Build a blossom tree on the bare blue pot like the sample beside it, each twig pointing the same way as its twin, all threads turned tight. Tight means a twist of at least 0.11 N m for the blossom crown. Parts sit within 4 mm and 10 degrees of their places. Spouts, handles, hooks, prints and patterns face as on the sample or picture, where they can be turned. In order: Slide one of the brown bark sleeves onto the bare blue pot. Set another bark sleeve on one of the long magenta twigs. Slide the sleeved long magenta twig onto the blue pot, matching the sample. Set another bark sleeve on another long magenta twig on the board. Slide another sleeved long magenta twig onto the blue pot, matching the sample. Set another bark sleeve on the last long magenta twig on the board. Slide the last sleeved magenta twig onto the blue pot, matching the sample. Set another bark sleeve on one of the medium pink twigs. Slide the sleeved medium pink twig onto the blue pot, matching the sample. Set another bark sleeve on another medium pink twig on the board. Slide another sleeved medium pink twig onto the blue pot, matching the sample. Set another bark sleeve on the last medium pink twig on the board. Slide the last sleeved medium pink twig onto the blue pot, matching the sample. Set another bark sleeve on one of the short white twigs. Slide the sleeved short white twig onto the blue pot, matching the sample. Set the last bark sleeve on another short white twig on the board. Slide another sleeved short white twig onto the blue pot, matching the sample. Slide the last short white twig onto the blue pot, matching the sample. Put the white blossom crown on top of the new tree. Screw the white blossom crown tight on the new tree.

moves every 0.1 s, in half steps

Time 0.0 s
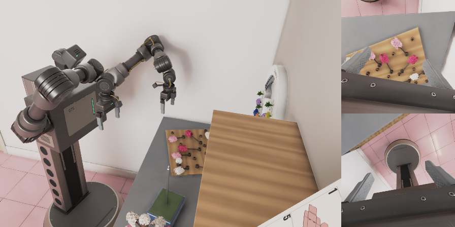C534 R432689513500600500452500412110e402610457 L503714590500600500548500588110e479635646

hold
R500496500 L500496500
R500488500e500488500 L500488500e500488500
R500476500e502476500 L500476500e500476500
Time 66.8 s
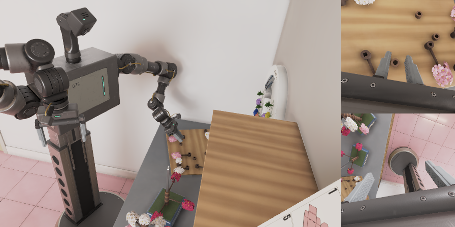C534 R418642418500600500404500472110e358568398 L528762576566574486479500402030e500670635

L500544500
L498538500
L498526500
L500512500
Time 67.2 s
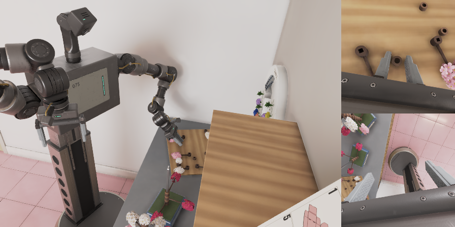C534 R418642418500600500404500472110e358568398 L528769576566574486479500402030e500675633

hold
L500500498
hold
L498500500500500500488
hold
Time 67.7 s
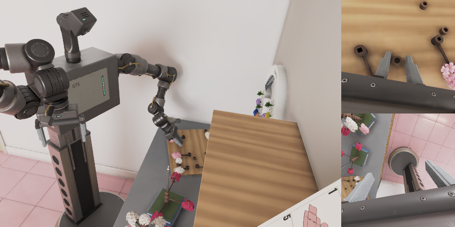C534 R418642418500600500404500472110e358568398 L528770576566574486479500402030e500675632

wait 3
L500500500500500500496
hold
hold
L500488500
L501474498
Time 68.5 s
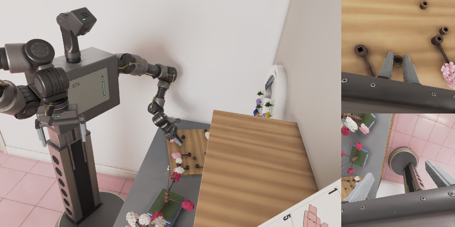C534 R418642418500600500404500472110e358568398 L528769576566574486479500402020e500675633

L502458493500504500500
L505450486500510500500
L510460473500522500500
L516478457500534500500
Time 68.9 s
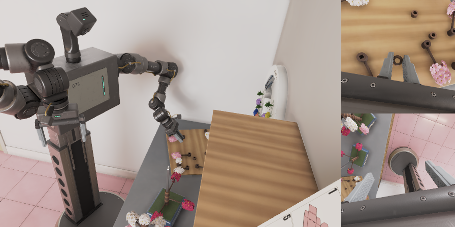C534 R418642418500600500404500472110e358568398 L529760573564574481472500404020e501668635

L520492441500546500500
L522498433498550500500
L519502437498550500500
L516502447500544500500
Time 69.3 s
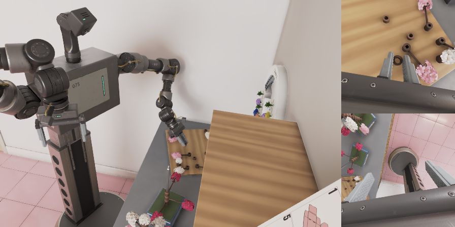C534 R418642418500600500404500472110e358568398 L533760561555574461442500418020e504664635

L511500462500532500500
L506498476500518502500
L501498489500508502500
hold
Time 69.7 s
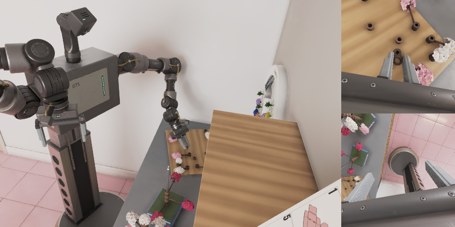C534 R418642418500600500404500472110e358568398 L535760555548574453430500429020e506662634

hold
L507504494
L513508486
L521516478
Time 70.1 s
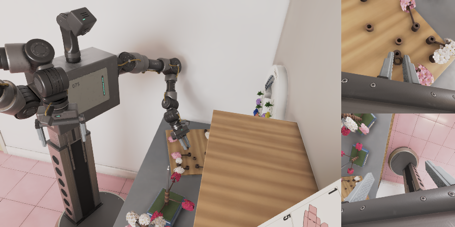C534 R418642418500600500404500472110e358568398 L536760554548574453430500429020e506663633

L525524477
L518524483
L506518492
L500510498
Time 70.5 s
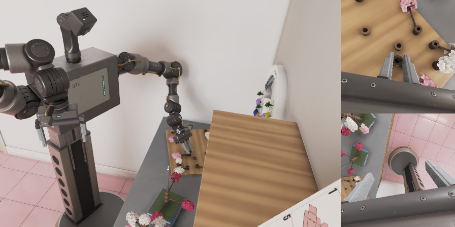C534 R419642417500600500404500472110e358568398 L539765551548574453430500429020e507668629

L500504502500500498510
L500502502500500500507
hold
L500500500500500500500
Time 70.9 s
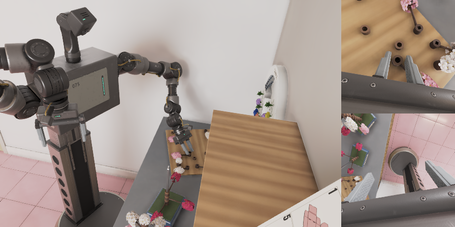C534 R418642418500600500404500472110e358568398 L539766551548574453430500429028e507668629

hold
L500500500500494500500
L500500500500484500500
L500502500500472500500e504518484
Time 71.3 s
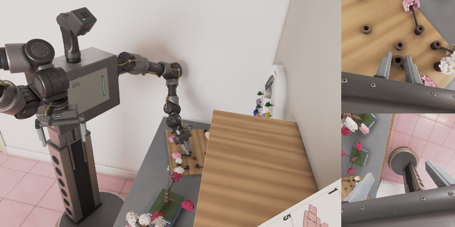C534 R418642418500600500404500472110e358568398 L540766551550574456434500425027e507669629

L500504500500462500500
L502506500500458500500
L500508502500460500500
L500510502500472500500
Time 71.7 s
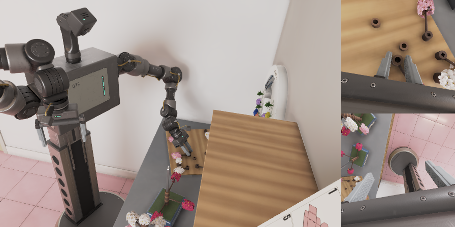C534 R418642417500600500404500472110e357568398 L540767551560574471456500410027e508675625

L500512502500486500500
L500510502
L500506500502498500492
hold
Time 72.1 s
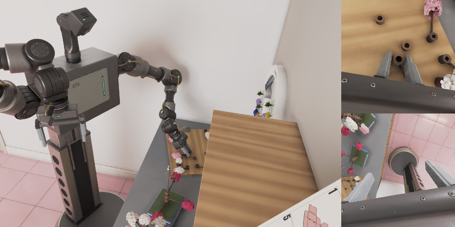C534 R418642418500600500404500472110e357568398 L540769551562574475462500407026e507678623

L500500500500500498500
L500500500500500498497
L500500500500500500500
hold
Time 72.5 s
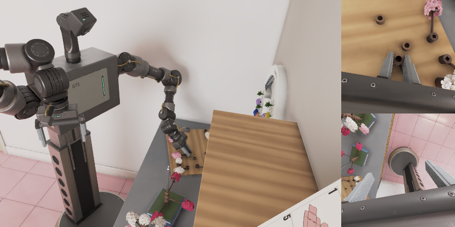C534 R418642418500600500404500472110e357568398 L540769551562574475463500407020e507678623

hold
hold
L500486500
L500468498
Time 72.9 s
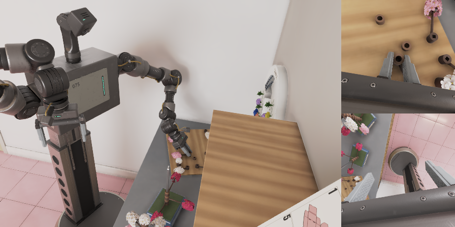C534 R418642418500600500404500472110e357568398 L540768551562574475463500407020e507677623

L499438494500502500500
L497418486
L497412462500506500500
L493420432500512500500
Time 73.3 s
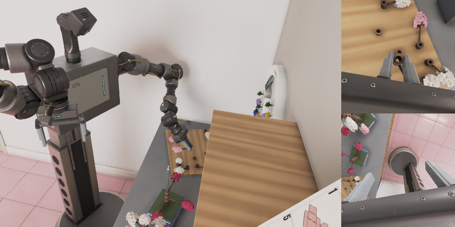C534 R418642418500600500404500472110e358568398 L539753548562574474461500408020e509670626

L490434403500518500500
L488446386500520500500
L484454376500522500500e549512414
L482452377500522500500e554508396
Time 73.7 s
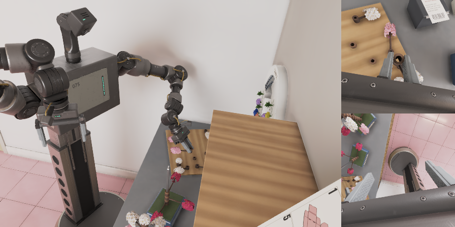C534 R418642418500600500404500472110e358568398 L537741526558574465449500414020e517670615

L477450382500522502500
L473446383500522502500
L469444386502524501500
L466442389502522500500
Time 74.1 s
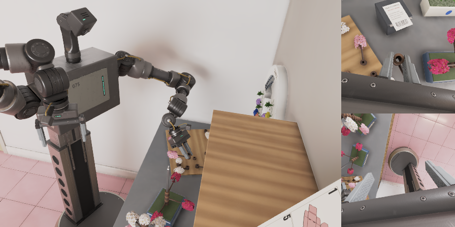C534 R418642418500600500404500472110e358568399 L532730501551574456435500424020e527670590

L461440392502522500500e537450359
L455436394500522500500e535410361
L450430399500522502500e526378364
L444428409502522501500e510374374
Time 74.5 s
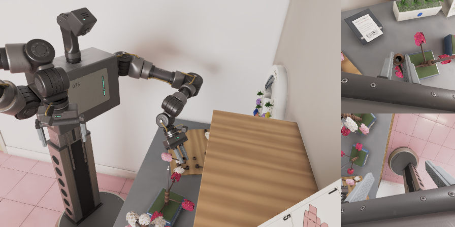C534 R418642418500600500404500472110e358568399 L523717479544574449424500435020e533655561

L438422417502522500500e496376384
L432420424500522500500e485376397
L429424437500520500500e474390412
L435434454500516502500e468394428
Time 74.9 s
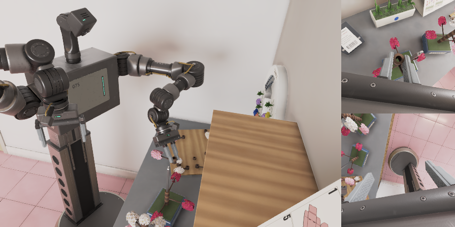C534 R418642417500600500404500472110e358569399 L510701464536574443415500447020e531630540

L449450469500512502500
L468468485500508500500
L484486496
hold
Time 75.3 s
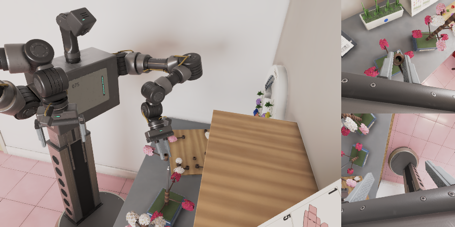C534 R418642417500600500404500472110e358568398 L502693459532574441412500452020e527619533

hold
hold
hold
L508502484
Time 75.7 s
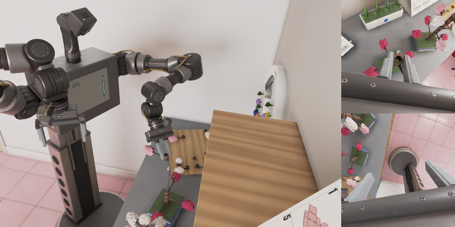C534 R418642418500600500404500472110e358568398 L502694459532574441412500452020e527619533

L517504467
L518512467
L513518478
L506524490
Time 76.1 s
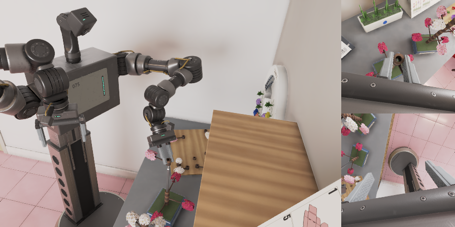C534 R418642417500600500404500472110e357568398 L505696454532574441412500452020e527623532

L501526498
L498530500
L500530502
L500530500
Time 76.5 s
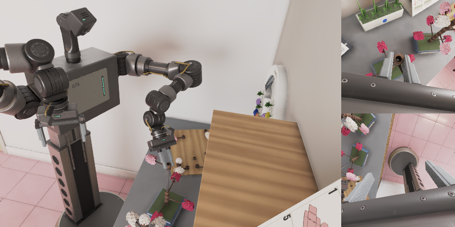C534 R418642418500600500404500472110e357568398 L505702453532574441412500452020e528629532

L500530500
L500536500
L500546500e499532502
L499568502
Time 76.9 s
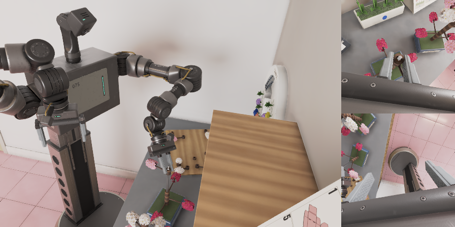C534 R418642418500600500404500472110e357568398 L505709453532574441412500452020e528635532

L500590502
L500604502
L500598500
L499580502
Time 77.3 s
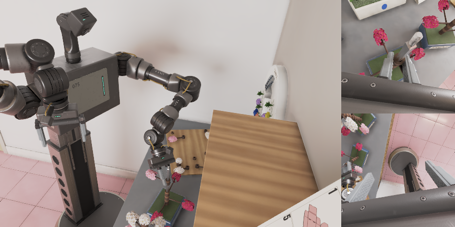C534 R418642418500600500404500472110e357568398 L506728453533574441412500452021e528651535

L497562505
L497552511
L495544514507504502506
L496538517
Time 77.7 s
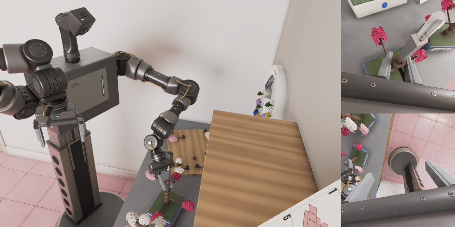C534 R417642417500600500404500472110e357568398 L506732451533573441413499450028e527655535

hold
R507498502
hold
hold
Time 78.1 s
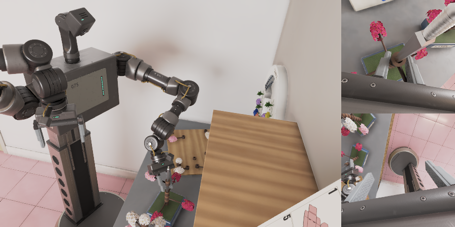C534 R417642417500600500404500472110e357568398 L505734451531576443414497449031e527655535

L504522516498508490497
L504522516497508488508
Le502506510
hold
L503522514
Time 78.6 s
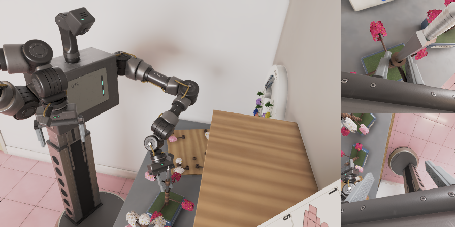C534 R418642417500600500404500472110e358568398 L505734451531576443414497449031e526655534

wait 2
L506520515498508490500
hold
R505498503
L504520516
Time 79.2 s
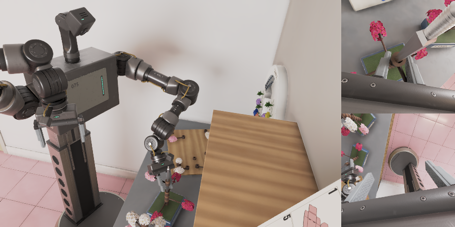C534 R418642417500600500404500472110e358568398 L505734451531576443414497449031e527655534

L502514518
L500502525
L495480538
L490454552
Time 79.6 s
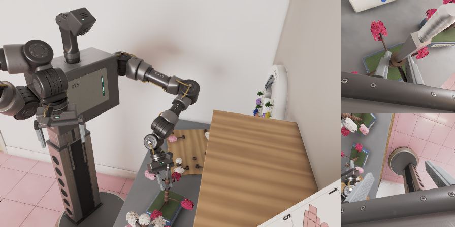C534 R418642417500600500404500472110e357568398 L504732454531575442413499451030e527654536

L497450563499504494500
L515466568500504498500
L532492572502504500500
L500500494500498500500
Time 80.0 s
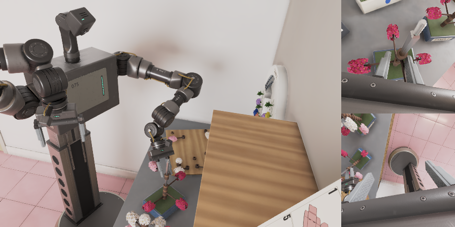C534 R417642417500600500404500472110e358568398 L505725466530575441411499454030e532650548

hold
L490502467
hold
hold
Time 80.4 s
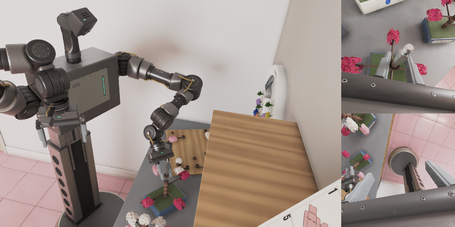C534 R419642417500600500404500472110e358568398 L504726462532575442412500452030e530650541

L495496503498502500500
hold
hold
hold
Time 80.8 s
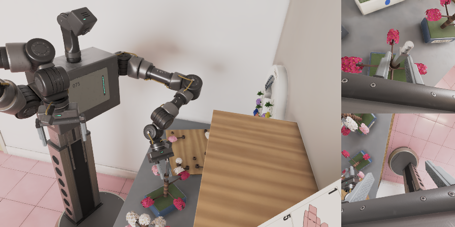C534 R419642418500600500404500472110e357568398 L504726462532574441412500453030e530650541

L500498500499500502510
L502498501498500500506
L503498503
hold
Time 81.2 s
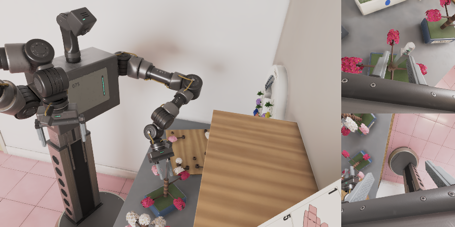C534 R418642418500600500404500472110e357568398 L504726462532574440412500453036e530650542

L502500501
R502500500
hold
hold
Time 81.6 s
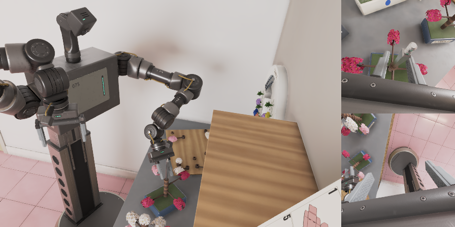C534 R419642417500600500404500472110e358568398 L505726462532574440412500453036e530650543

hold
L493496514500500500494
R498500500 L486490526
L483482548500502500500
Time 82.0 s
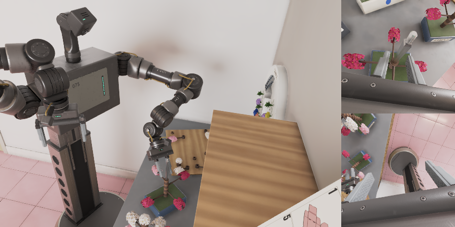C534 R418642418500600500404500472110e358568398 L503724466531574440412500453030e531650543

L488476561500504500500
L520474563500508500500
L555478556500512502500
L589482558500518502500e516496679
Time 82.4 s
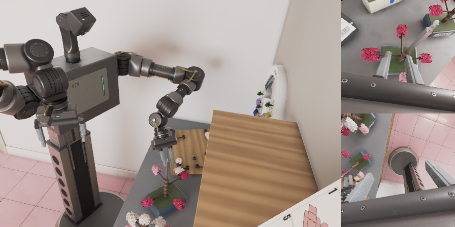C534 R418642417500600500404500472110e358568398 L509720478527574439409499459030e534648561

L603484565500522500500e499490678
L607490572498524499500e484488669
L605500581498524499500
L597512585498524500500
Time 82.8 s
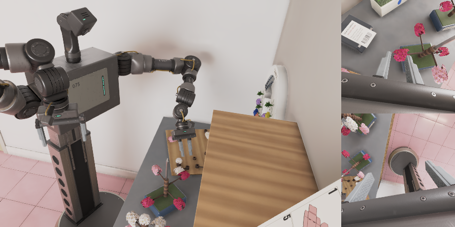C534 R418642418500600500404500472110e358568398 L530719494517574435403499474030e532646594

L591524591500526500500
L583538595500526500500
L578548598500524500500
L568556598500524500500
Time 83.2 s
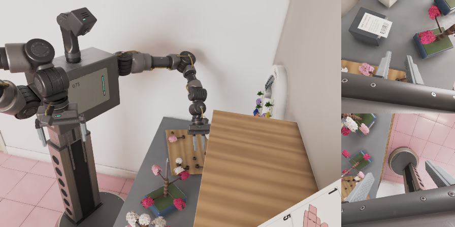C534 R418642418500600500404500472110e357568398 L547727513505574433400499491030e526646612

L560562600500524500500e487506524
L551570598500522500500
L545574596500520498500
L538580596500520500500
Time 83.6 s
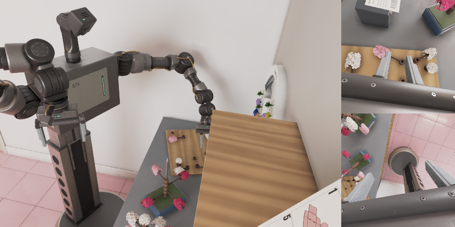C534 R418642418500600500404500472110e358568398 L557741534495574432400500507030e523649615

L534582595500520500500
L529582590500518500500
L522574579500514500500
L515554558502510500500
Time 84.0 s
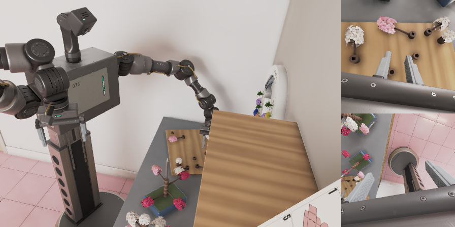C534 R419642418500600500404500472110e358568398 L563757551486573433402499519030e524658610

L507536535501506498500
L503516514
hold
L500498500500500500500
hold
